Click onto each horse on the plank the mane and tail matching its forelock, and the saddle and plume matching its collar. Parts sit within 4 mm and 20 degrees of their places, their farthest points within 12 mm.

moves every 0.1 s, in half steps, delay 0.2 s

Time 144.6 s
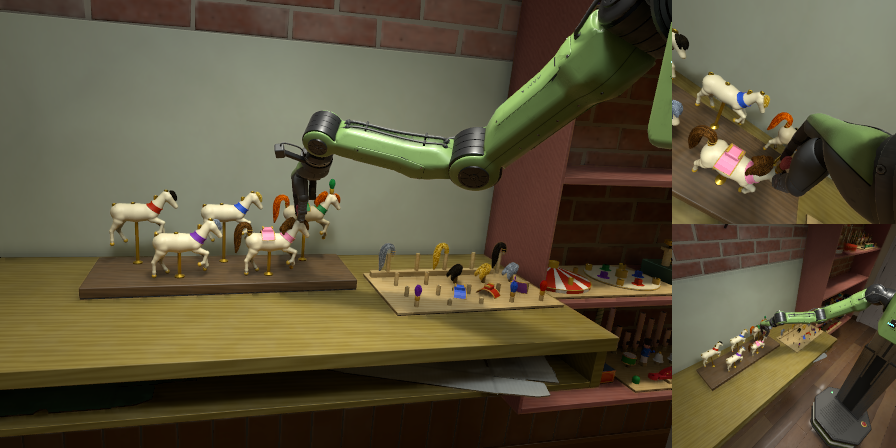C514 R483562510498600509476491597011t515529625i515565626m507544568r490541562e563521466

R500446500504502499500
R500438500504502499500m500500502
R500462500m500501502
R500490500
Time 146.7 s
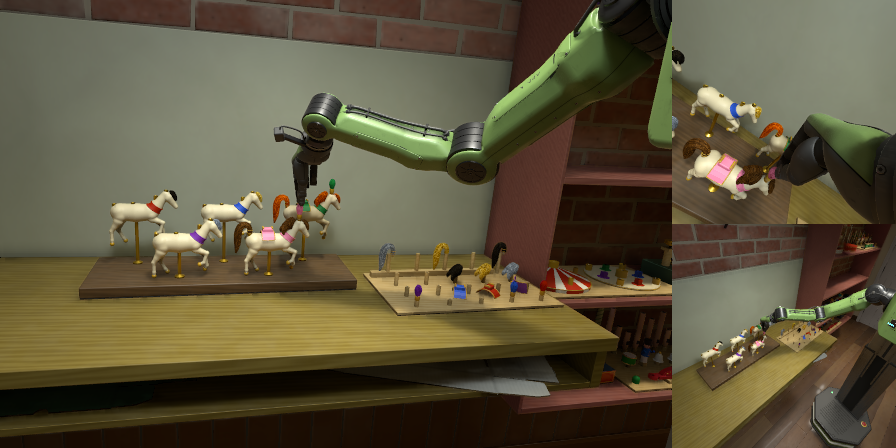C514 R483554510499599511477489597000t515541625i517552626m507544572r490540563e562519468

R501538510t501508498i501490497m500500498
R501538507497500497500r500500499
hold
R503538511
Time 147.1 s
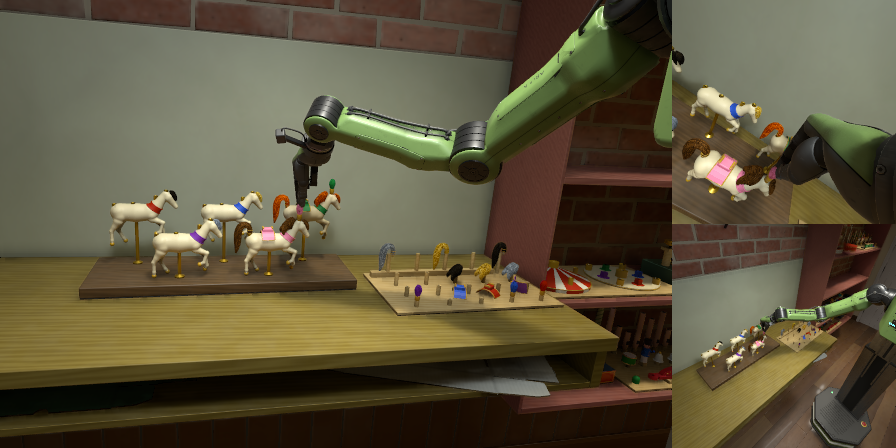C514 R483554510497599511477488597000t513540625i517550625m507544569r490541562e562519467

hold
R503534509
R503516503499502496500
R501496499
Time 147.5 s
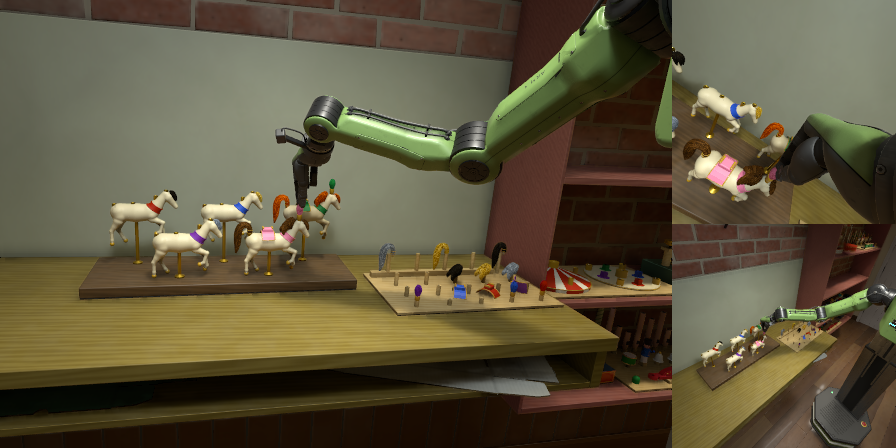C514 R483554510497599511477488597000t512539625i517549625m507544569r490541561e562519467

R501494499
Rt503511497i502492497
Ri501492497
hold
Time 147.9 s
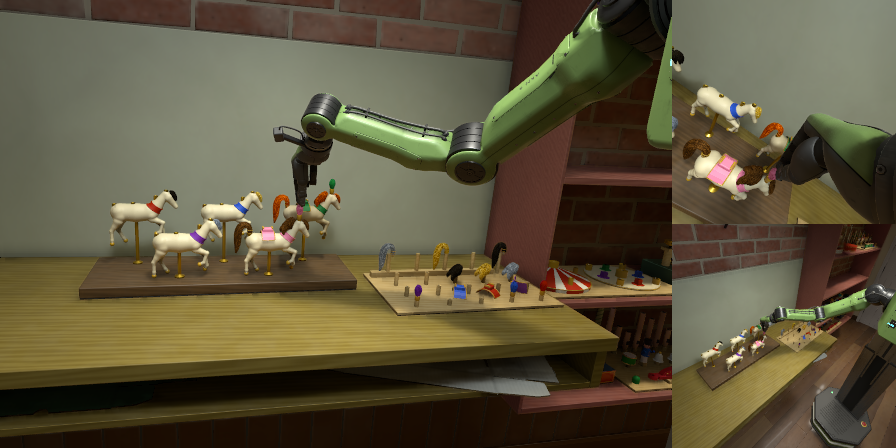C514 R483554510499599511477489597000t513540625i517549625m507544569r490541561e562519468

R500498500t503509497i501495498
R499496501500500500500i501495498m500500501r500500501
R499478499t503500499i500503500m500500502r500500502
R496460490503498500500t502482501i498519502m500500504r500499504
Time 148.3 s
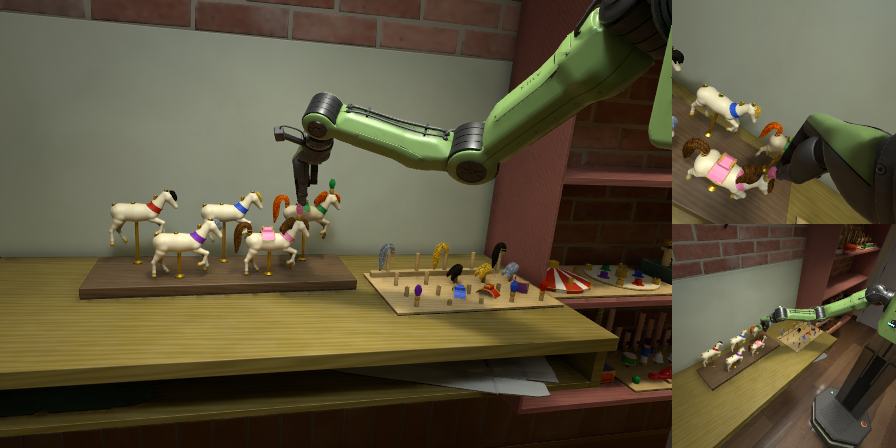C514 R483553510499599511477489597000t513541625i517550625m507544569r490541561e562519468

R479458464501488504500t502471500i498526501m499500505r500499504
R465470442501478507500t501473500i499528500
R464484440500476508500t500484499
R472492454500482508500i500508499
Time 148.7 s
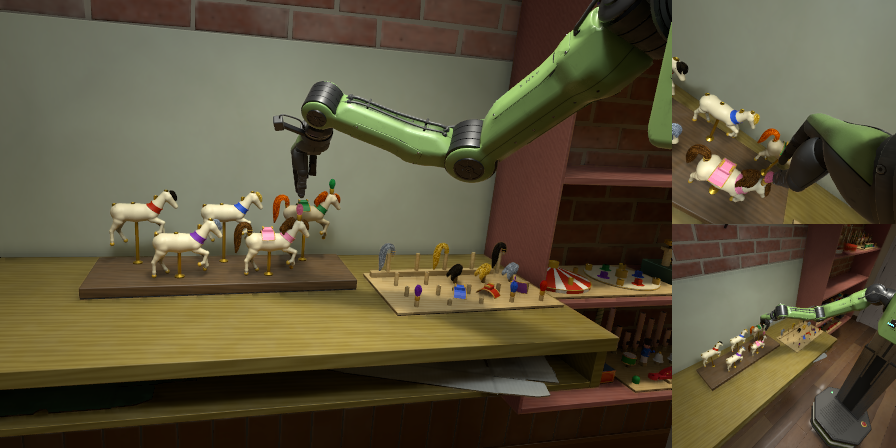C514 R481547507498599512474488596013t515527626i516566627m506544573r490540565e561518468

R485498476
hold
hold
R499500499
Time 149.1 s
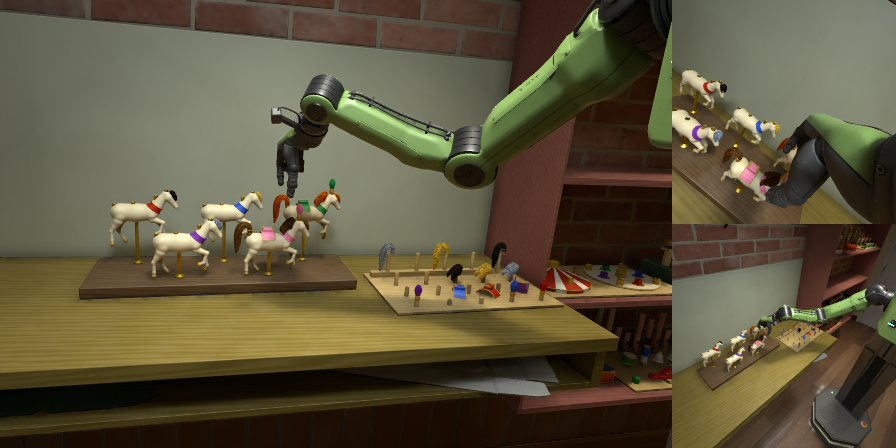C514 R476544498491599512463486592037t515511625i515583626m506544574r490540566e561521465

hold
hold
B497500499
B490500496
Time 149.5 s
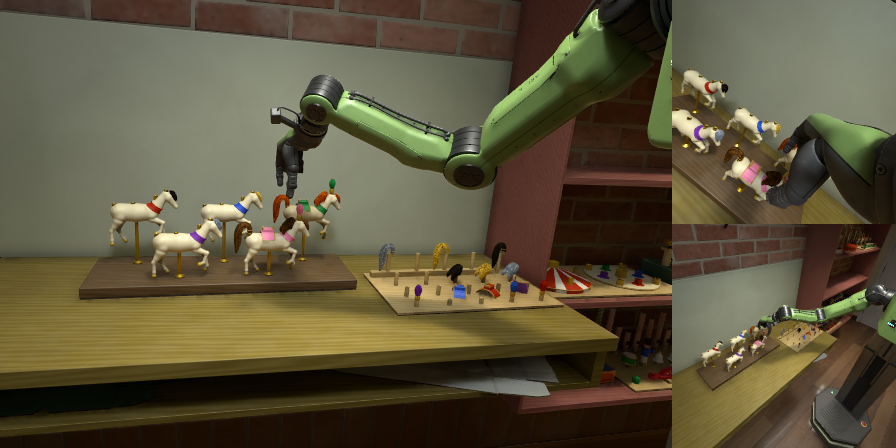C514 R475545498491599511463486592038t515511625i515583626m506544575r490540566e561521465

B478500491
B466500486
B455501483
B447501479
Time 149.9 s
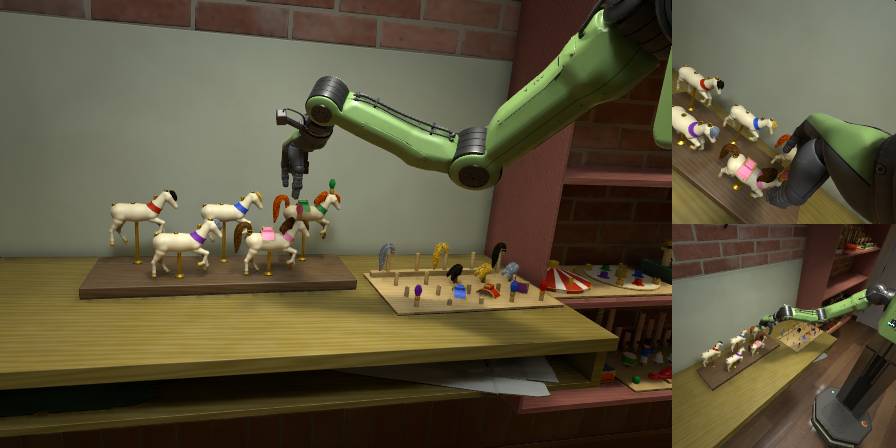C514 R480545499492599511464487592038t515511625i515583626m506544575r490540566e566521466

R504498501 B440501477
B435501475
B432502472
B432502472
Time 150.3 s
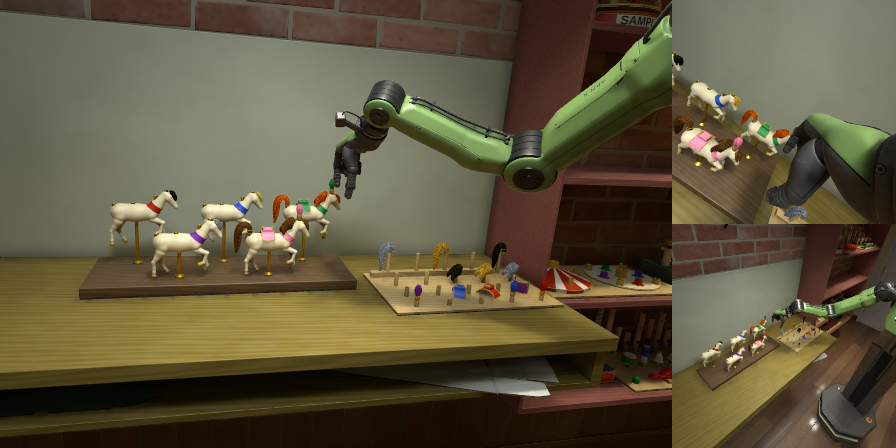C514 R510545507492599512470486594038t515511625i515583626m506544575r490540566e593521469

B434502474
B437501476
R497500498 B443501477
B451501480
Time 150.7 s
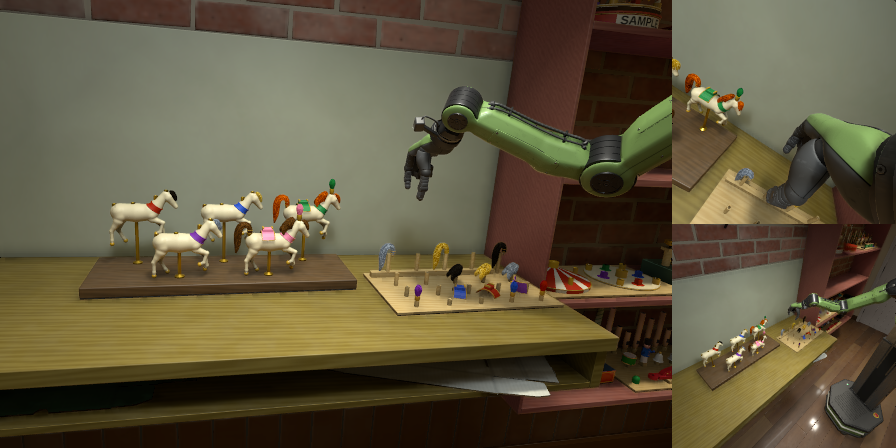C514 R551545516493599512478486597038t515511625i515583626m506544575r490540566e630521470

B460501483
R496502499 B470500489
B482500494
hold
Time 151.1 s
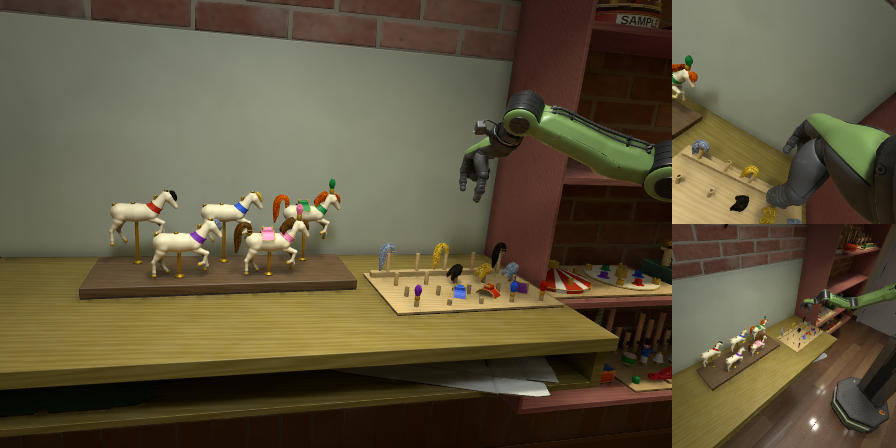C514 R581544520493599513484486598038t515511625i515583626m506544575r490540566e657521470

hold
hold
hold
hold
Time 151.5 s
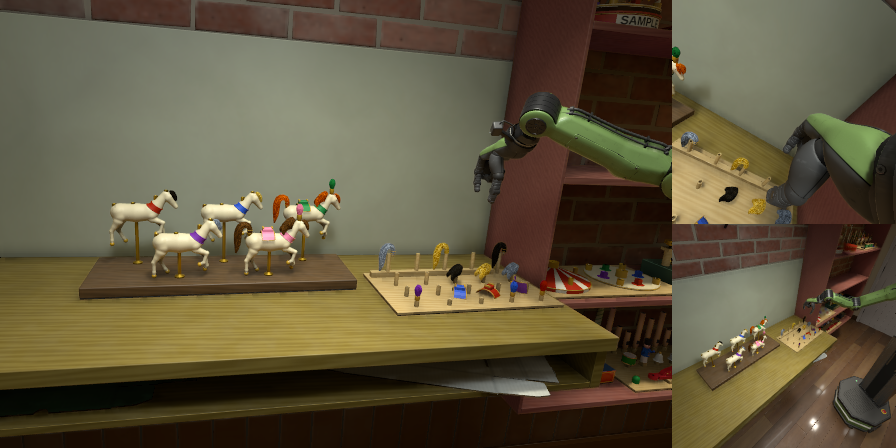C514 R586545520494599513484486598038t515511625i515583626m506544575r490540566e663521469

hold
hold
hold
R504518505499500497500
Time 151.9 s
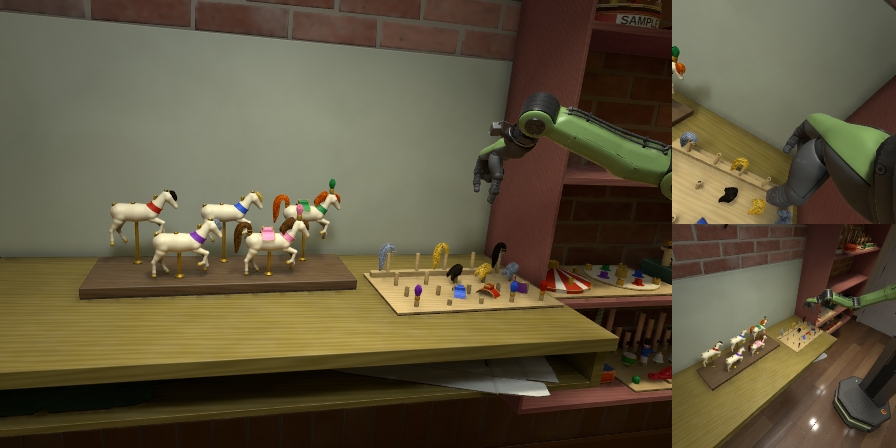C514 R587545520494599513485486598038t515511625i515583626m506544575r490540566e663521469

R512538508499498494500
R517562511497496493500
R519576515497496493500
R521584519497496493500
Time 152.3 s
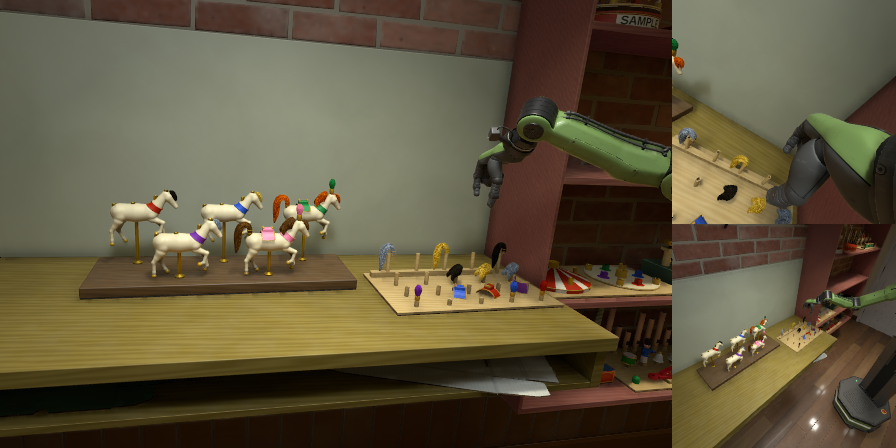C514 R588548521496599512484487598038t515511625i515583626m506544575r490540566e663522469

R523588520499496494500
R524586518498494496500
R522580517
R516558513498496499500
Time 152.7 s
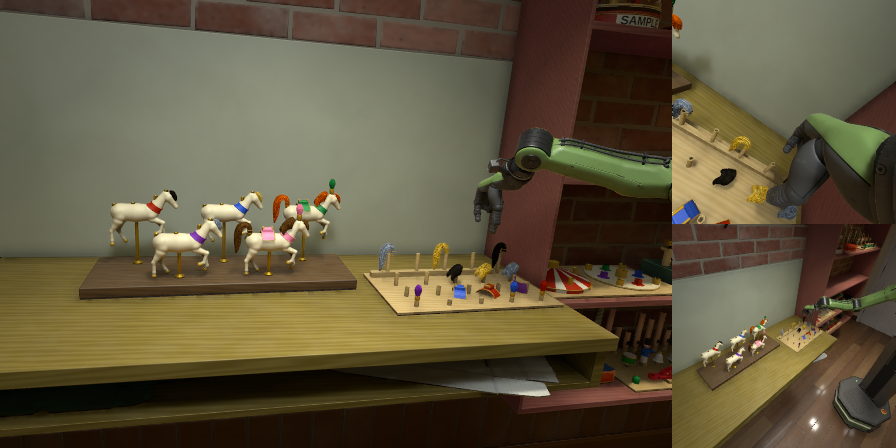C514 R592565524500599510480490598038t515511625i515583626m506544575r490540566e666525467

R512538508
R507518504
R503508502
hold
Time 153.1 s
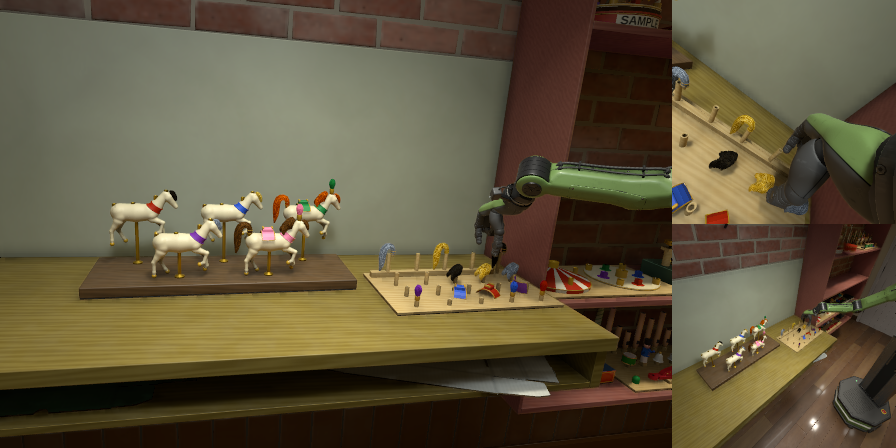C514 R596579527501600509477491597038t515511625i515583626m506544575r490540566e668526465

R500502500
hold
hold
hold
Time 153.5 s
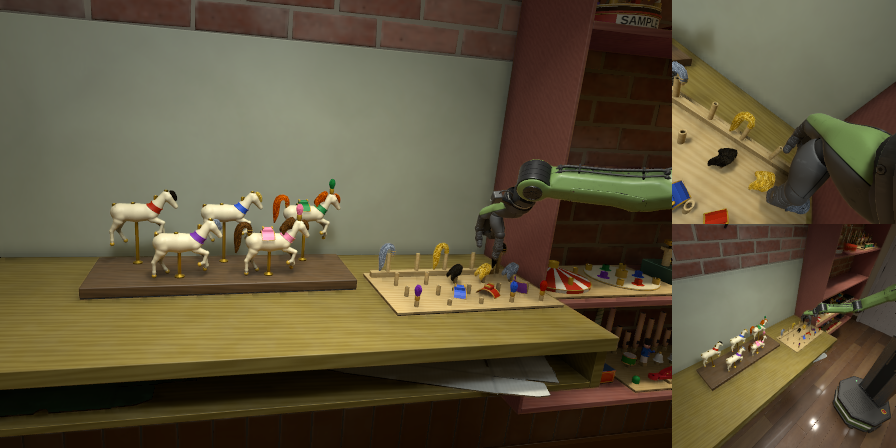C514 R596580527501600509477491597038t515511625i515583626m506544575r490540566e668527465

R500518500499498502500t500507500i500496500
R502536501499496502500
R503550499496496502500t500506500i500496500
R500550500496496502500t500504500i499495500
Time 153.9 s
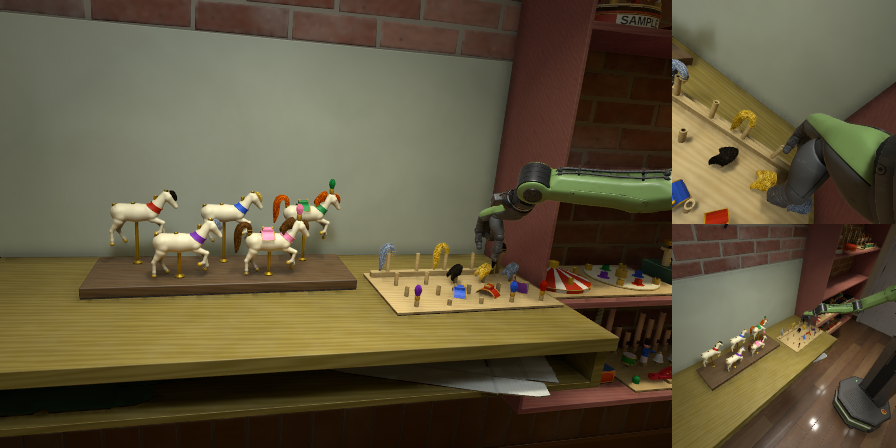C514 R596582527500600509476492597034t515514625i515581626m506544575r490540566e668527465

R500538500t500504500i500495500
R500522500497500501500i500494500
R501510498t500504500i500494500
R500502500500500500500t500505500i500494500
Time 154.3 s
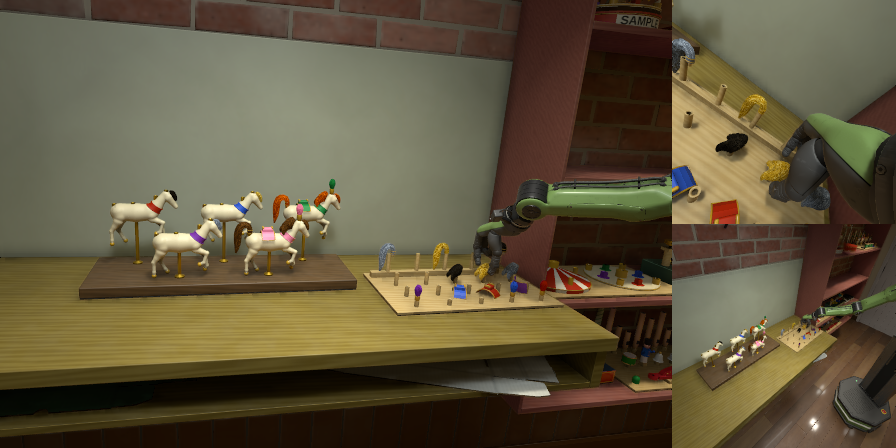C514 R596591528499600506474494596026t515519625i515576626m506544574r490540566e666528463

Rt500505500i500494500
Rt500505500i500494500
R500500500t500500499i500494500
Ri500493500
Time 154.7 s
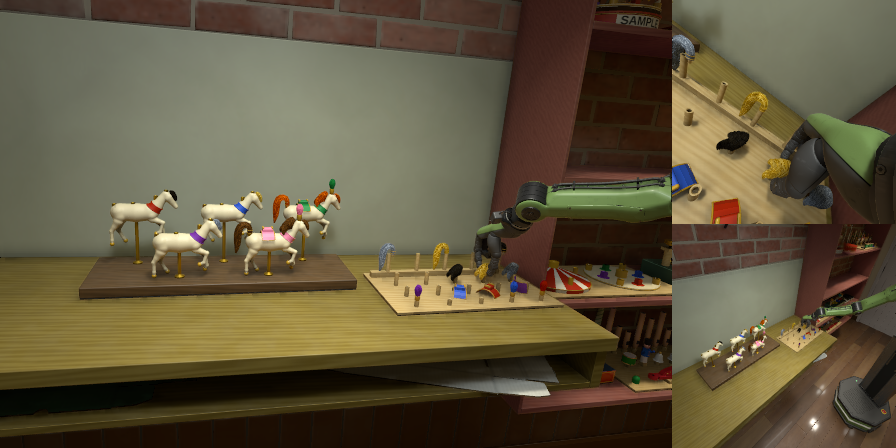C514 R596592528499600506474494597017t515524625i516569626m506544574r490540566e665528463

Rt500506499i500494499m500500499
Rt501512498i501491497m501500497r500501498
Rt501517497i501489496r500500497
Rm500500497
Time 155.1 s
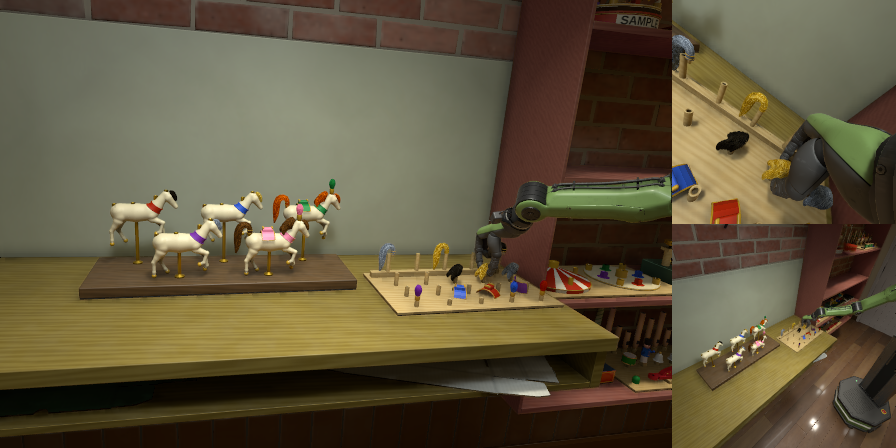C514 R596592528499600506474494597016t515524624i515565626m506544574r490540566e665528463

Rt501515496i502488496m500500497r500500497
R500498500i502487496m500500497r500500497
R500490500m500500497
R500482500503500499500m500500497r500500497
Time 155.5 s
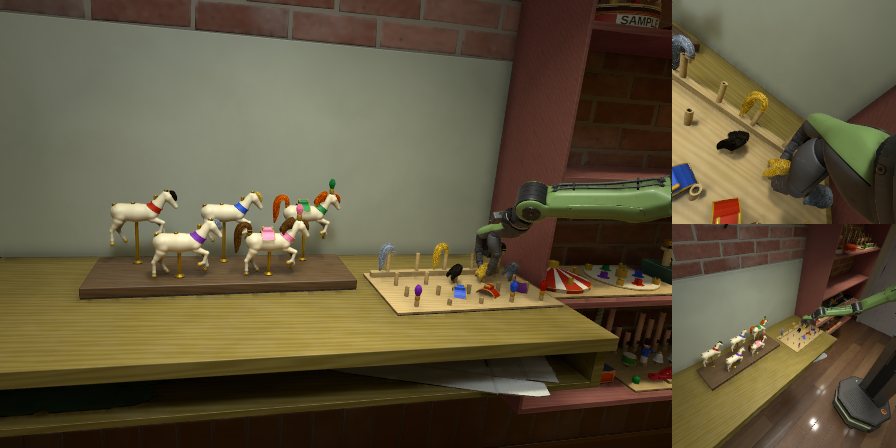C514 R596592528499600506474494597012t515528624i515564625m506544570r490540562e665528463

R501474498
R499464497504502498500t500512497m500500497r500501497
R498444496504504498500
R497424493505506496500m500500497
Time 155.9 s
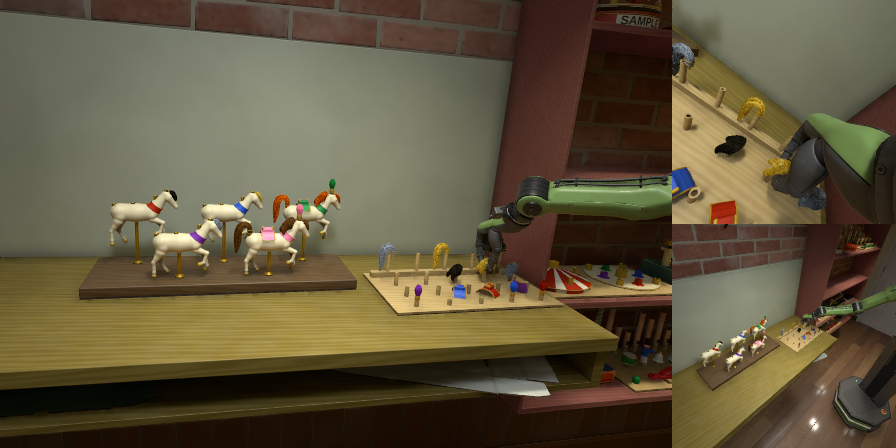C514 R596589527499600507475493596011t515528624i515564625m507544567r490540559e667528464

R495410485502510494500r500501499
R494404480500512493500
R492400478500512496500
R494400477499512497500m500501499r500501499
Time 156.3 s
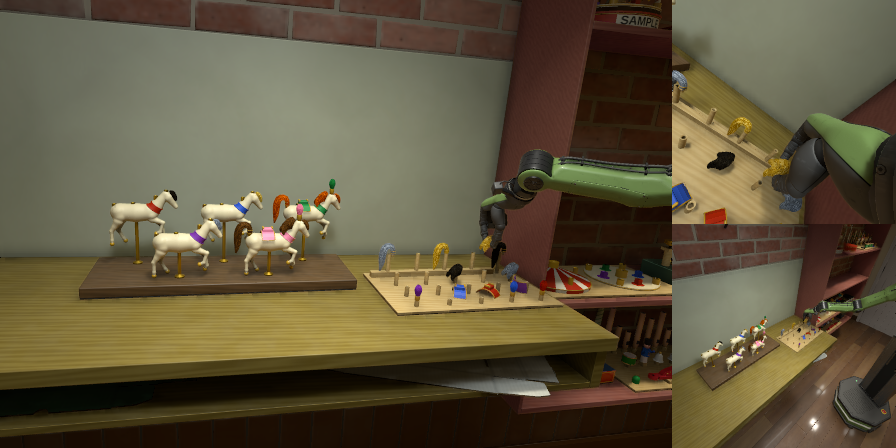C514 R596574526502600510479491597011t515528624i515564625m507544564r490542557e668526466

R495402478500514500500
R495408478499512502500
R496428483501508503500
R498450489501506503500
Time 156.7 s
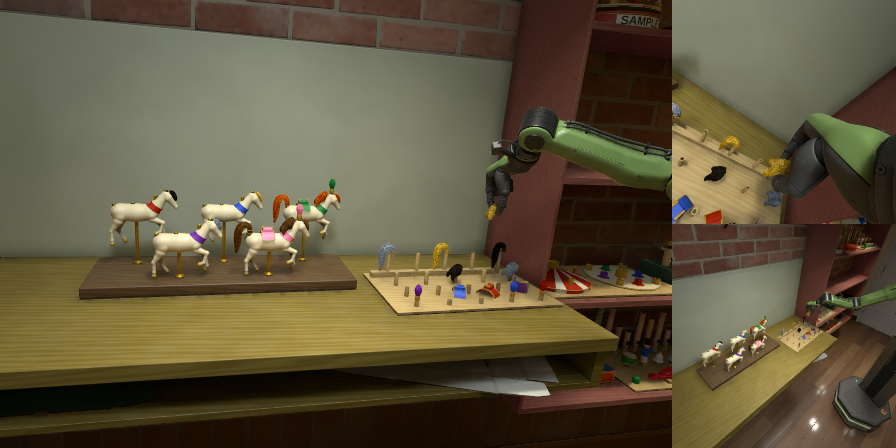C514 R595551521505599510489491599012t515528624i515564625m507545563r490543556e665522469

R499474494
hold
hold
hold
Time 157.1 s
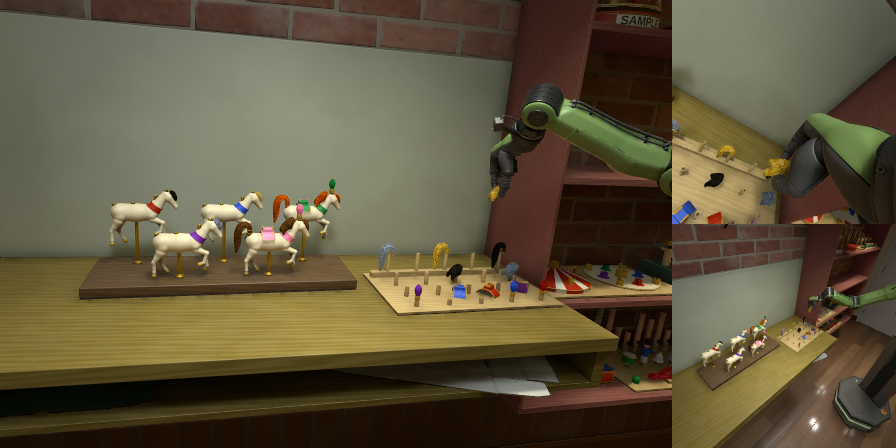C514 R594542519504599510493491599012t515528624i515564625m507545563r490543556e663520471

B502500500
B508500502
B517500504
B526500506
B535500508
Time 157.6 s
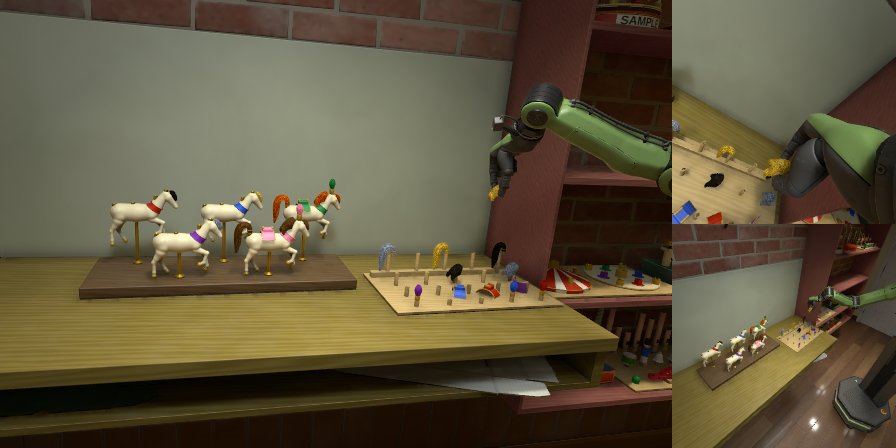C514 R594542519503599510493491599012t515528624i515564625m507545563r490543556e662520471

R496502499 B543500510
B551501511
B557501512
B562501512
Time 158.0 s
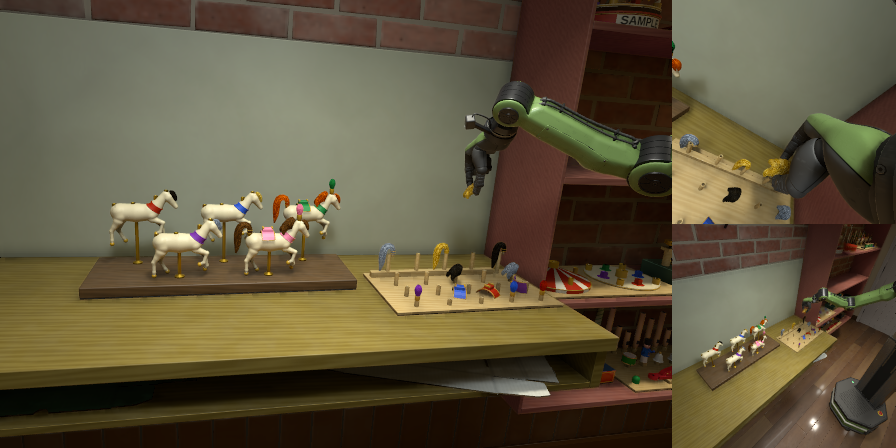C514 R577542519503599510491491599012t515528624i515564625m507545563r490543556e646520473

B566501512
B570501514
B572501514
B573501514
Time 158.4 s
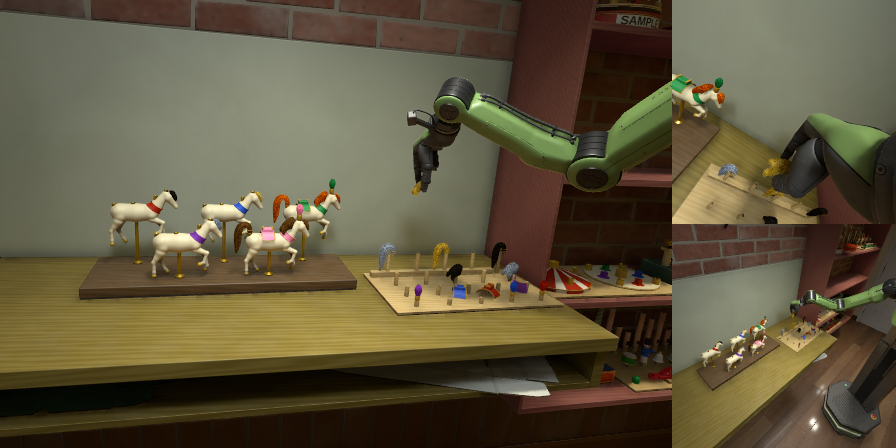C514 R546542519503599510487491599012t515528624i515564625m507545563r490543556e617520475

B572501514
B571501514
B568501513
B564501512
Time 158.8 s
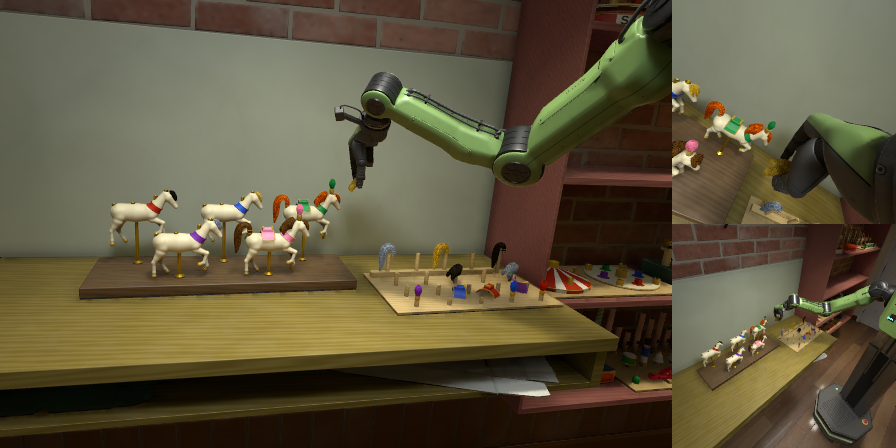C514 R509542518503599510483491598012t515528624i515564625m507545563r490543556e583520476

B559501511
B553501510
B547501508
B539500507
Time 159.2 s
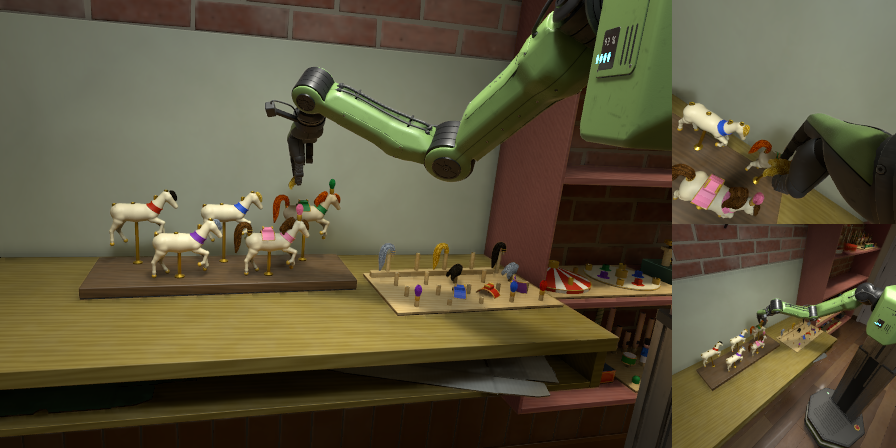C514 R477542515503599510479491597012t515528624i515564625m507545563r490543556e552520477

B531500505
B522500504
B512500503
hold
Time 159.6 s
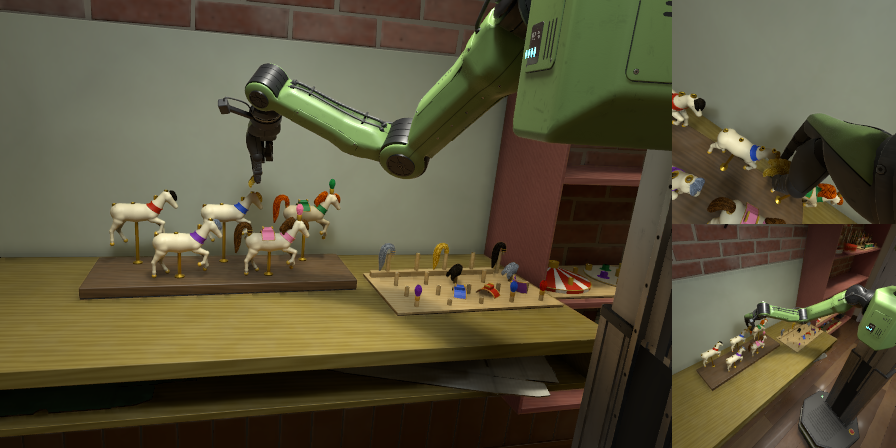C514 R458542513503599510477491597012t515528624i515564625m507545563r490543556e532520476

hold
hold
hold
hold
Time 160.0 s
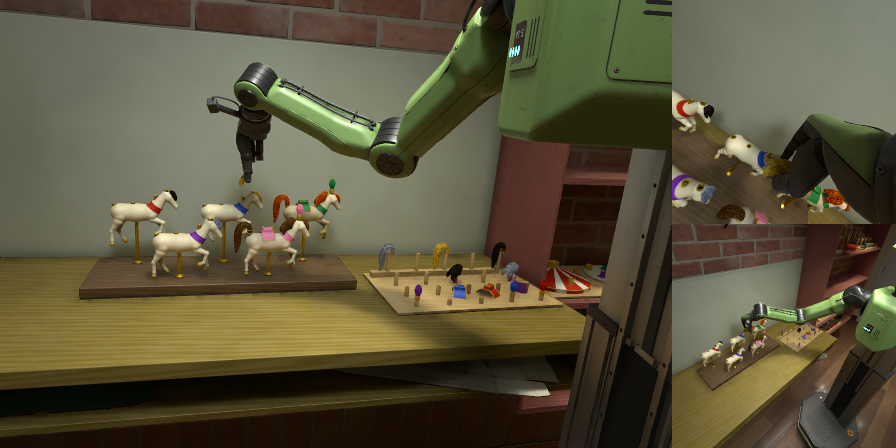C514 R453542512502599510477491597012t515528624i515564625m507545563r490543556e529520476

hold
hold
hold
R494504519499502501500
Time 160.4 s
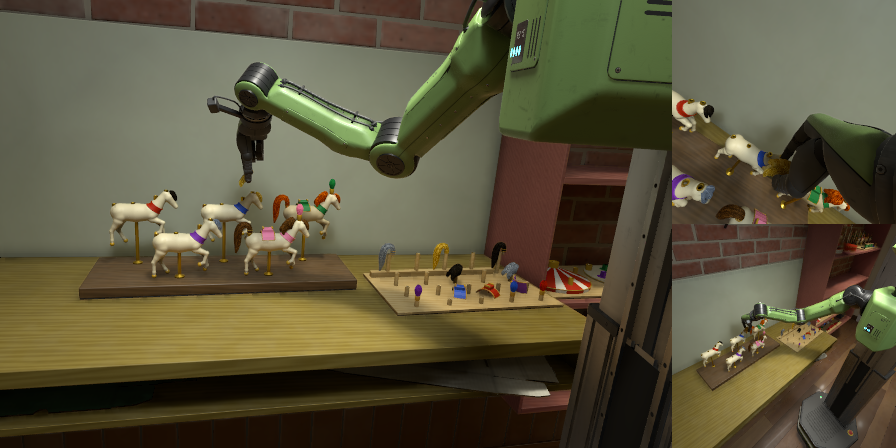C514 R453542512502599510477491597012t515528624i515564625m507545563r490543556e529520476

R483512539499506501500
R477518558497506503500
R478524563497506506500
R487528547
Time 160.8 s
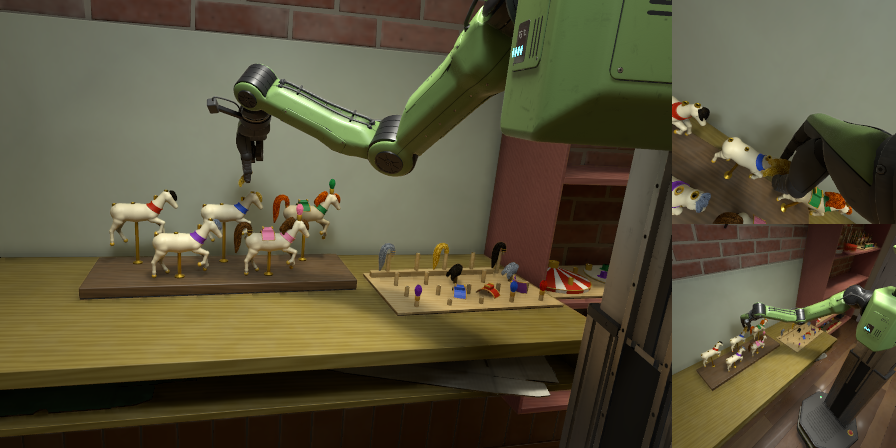C514 R452543516502600509479491597012t515528624i515564625m507545563r490543556e527518476

R495530523499502504500
R499526504500500503500
R500520500
R500518500
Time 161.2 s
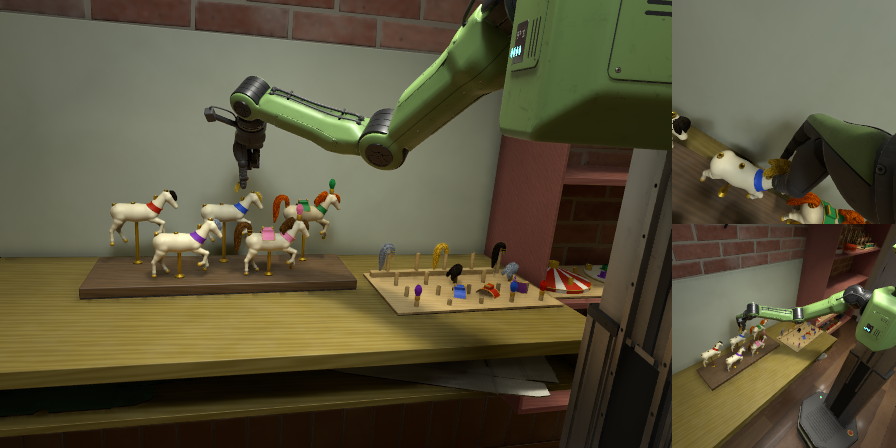C514 R448549526499600508482492598012t515528624i515564625m507545563r490543556e524516476

R500516500500498500500
R500514500
R501514499
R501514499
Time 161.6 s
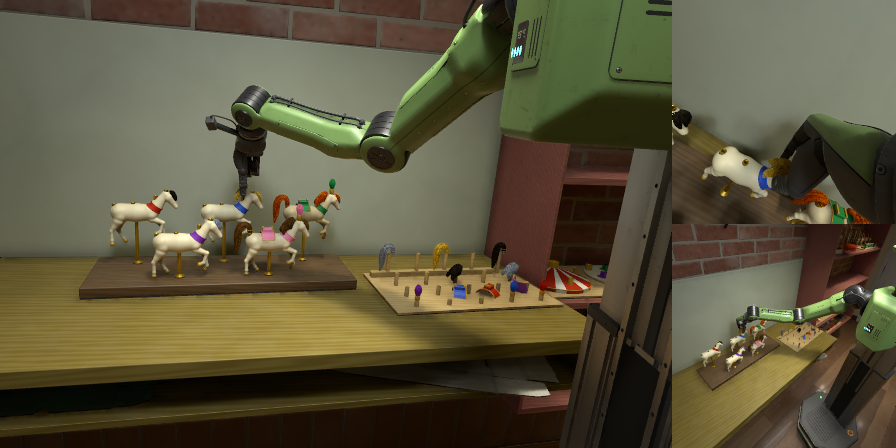C514 R448553526499600507481492598013t515527624i515565625m507545563r490543556e525517475

R501512499
R500510497500500500500
hold
hold
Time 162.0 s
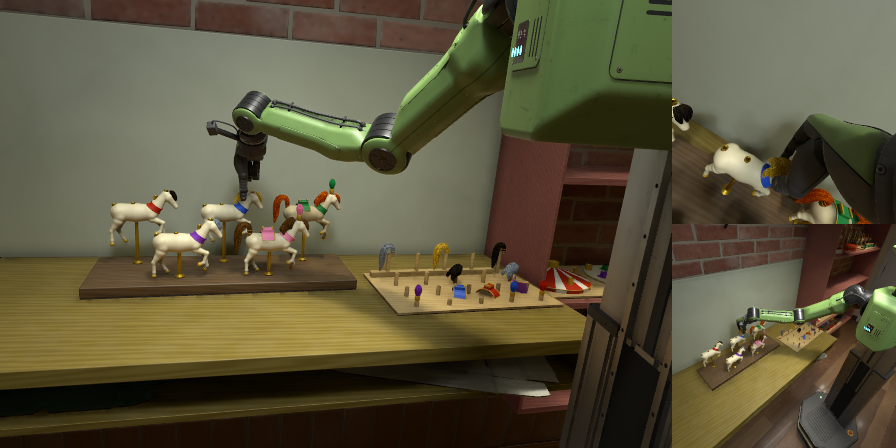C514 R448556526498600507480492598014t515527624i515566625m507545563r490543556e525518475

Rt500510498i502489497
Rt500503499i501496499
Rt500499500i500501500
Rt500498500i500502500
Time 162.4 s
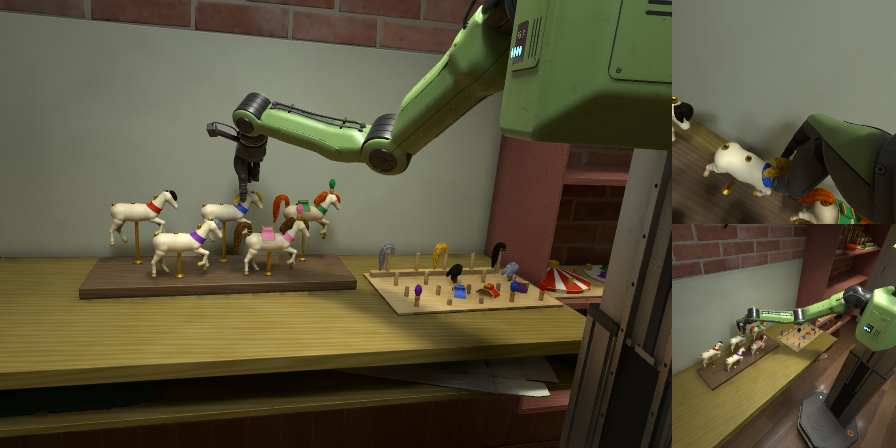C514 R448556526498600507480492598014t514527624i515566626m507545563r490543556e525518475

R500500500t500496500i500502500
Rt500495500i500503500
R500500500t500494500i500506500m500499505r500498504
Rm500498507r500499505
